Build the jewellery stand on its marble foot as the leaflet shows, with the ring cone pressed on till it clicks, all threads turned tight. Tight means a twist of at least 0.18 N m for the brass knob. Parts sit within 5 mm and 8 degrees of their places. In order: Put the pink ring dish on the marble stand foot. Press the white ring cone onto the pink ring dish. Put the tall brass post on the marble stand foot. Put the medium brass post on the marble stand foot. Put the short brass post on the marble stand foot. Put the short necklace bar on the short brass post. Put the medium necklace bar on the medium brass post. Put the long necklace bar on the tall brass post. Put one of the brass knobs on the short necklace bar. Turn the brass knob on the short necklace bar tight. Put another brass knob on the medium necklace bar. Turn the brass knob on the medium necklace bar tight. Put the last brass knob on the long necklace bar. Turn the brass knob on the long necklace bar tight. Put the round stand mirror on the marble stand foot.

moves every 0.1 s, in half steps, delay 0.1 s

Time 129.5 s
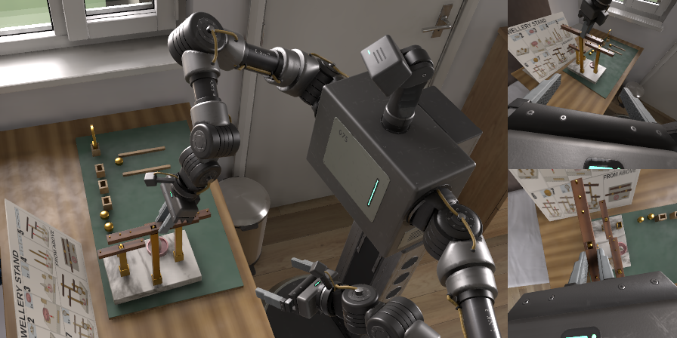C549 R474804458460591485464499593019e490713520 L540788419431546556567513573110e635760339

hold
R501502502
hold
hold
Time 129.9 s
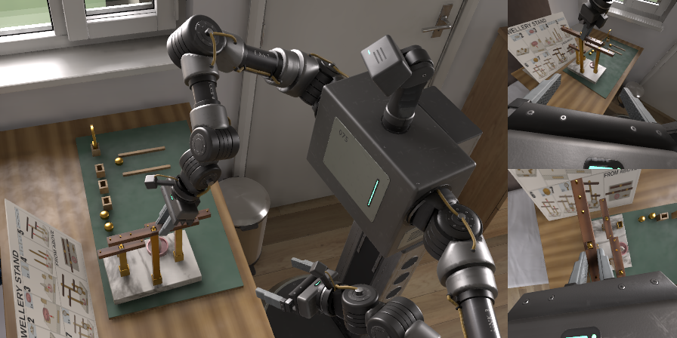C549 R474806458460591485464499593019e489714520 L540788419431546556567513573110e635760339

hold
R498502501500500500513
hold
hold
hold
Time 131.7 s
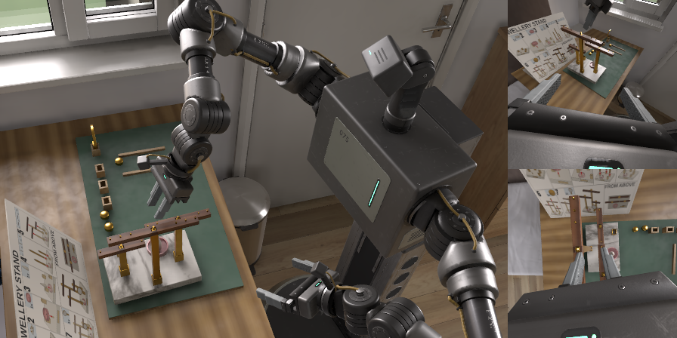C549 R468799467463591479449499586032e488710535 L540788419431546556567513573110e635760339

R434560564500468500500
R438568559501466502500
R444572556500466500514e477578582
R447578555500466500500e482580575
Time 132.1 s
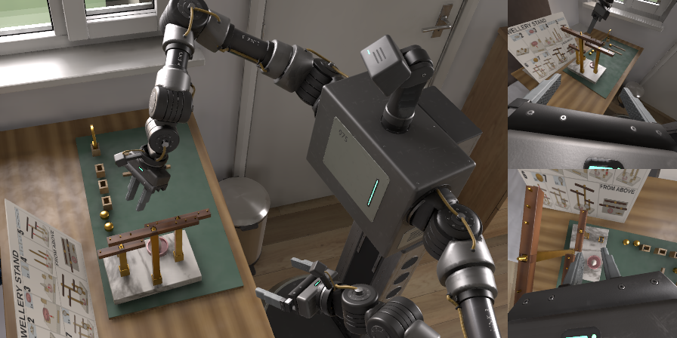C549 R454813480470591471430499571032e480724555 L540788419431546556567513573110e635760339

R448584552498466501500e488578563
R451586548498468501500e491582557
R454588546498468501500
R457590543500468500500
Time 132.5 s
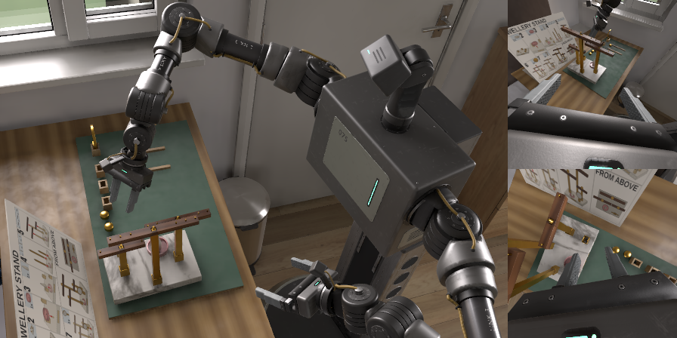C549 R443830491478591464415500552046e477741568 L540788419431546556567513573110e635760339

R457592543500466500500
R459590539498468501500
R463588537499470503500e496566497
R473574525501476502500
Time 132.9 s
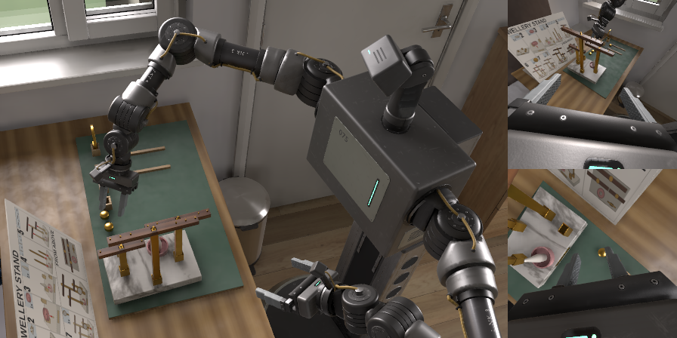C549 R434850499487591460405500531046e476754571 L540788419431546556567513573110e635760339

R482558514500484500500
R491536505
R497518499
R501506497
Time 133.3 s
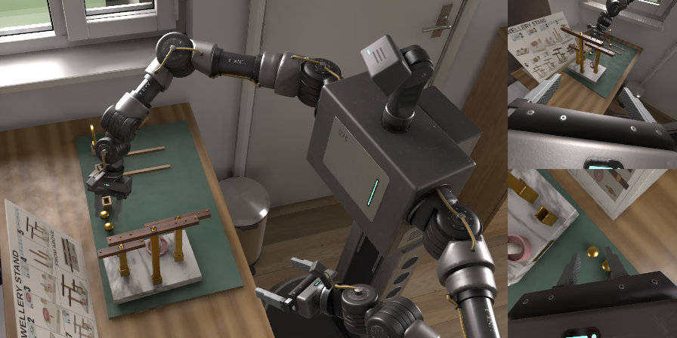C549 R430861502491591459402500521046e475763568 L540788419431546556567513573110e635760339

hold
hold
hold
hold
R500520496
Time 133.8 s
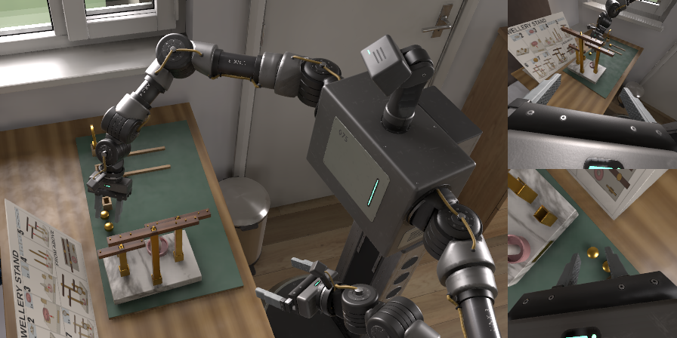C549 R431861502491591459402500521046e475764568 L540788419431546556567513573110e635760339

R503540492498498501500
R502548490
R498540492
R499526494
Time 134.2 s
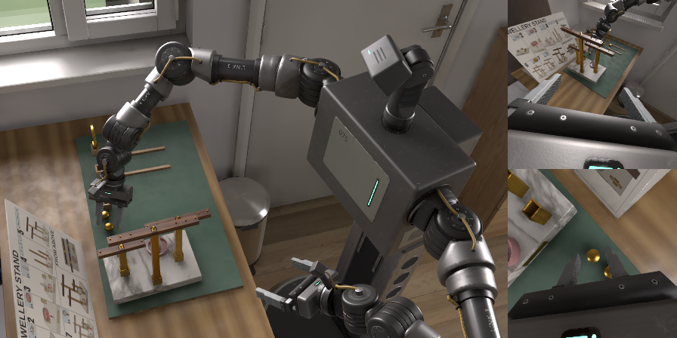C549 R431869500491590458402500520046e475768565 L540788419431546556567513573110e635760339

R501512497
hold
hold
R500500500500500500469
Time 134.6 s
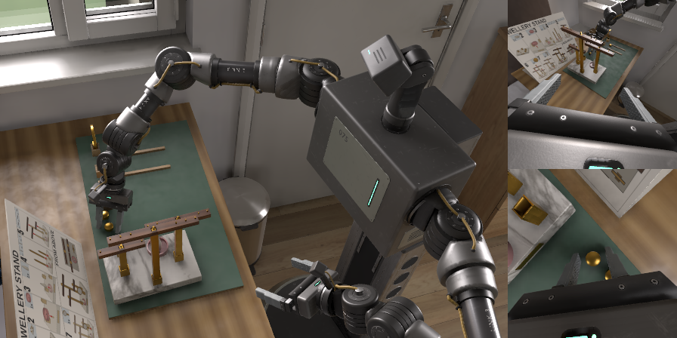C549 R431871500491590458402500520046e475771564 L540788419431546556567513573110e635760339

hold
hold
hold
hold
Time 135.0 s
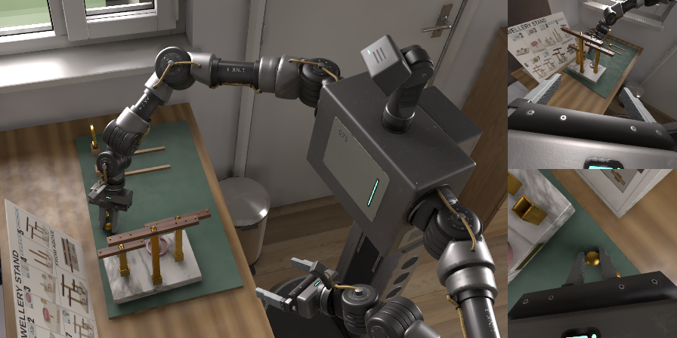C549 R430871500491590458402500520025e475771563 L540788419431546556567513573110e635760339

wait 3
R500488500
R501474497
R504458487500496500500
R511448474500492500500
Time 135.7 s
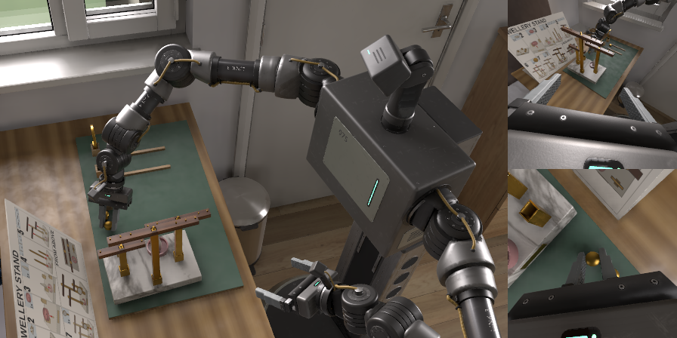C549 R431868499491590458402500520025e475769564 L540788419431546556567513573110e635760339

R515436460500488500500
R519424450502484499500
R522418443502480499500
R525418440500478500500
